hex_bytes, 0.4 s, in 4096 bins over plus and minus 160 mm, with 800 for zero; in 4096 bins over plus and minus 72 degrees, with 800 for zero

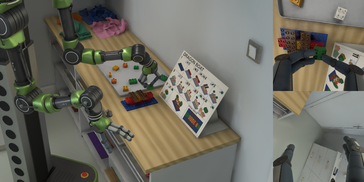R -72 1133 1282, 68 66 -31, 60 -75 -27, 126, tips 0 -75 146, 12 74 147, -12 74 147. L 73 1248 1896, 0 100 0, 90 0 44, 15, tips 0 16 129, 12 -15 130, -12 -15 131. Base. Camera 2106, 0 56 83, 100 0 0

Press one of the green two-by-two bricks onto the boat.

8008008008008008000008008008008008008008008008008088018EB8067E1809FFF800800800800800800800800800800800800
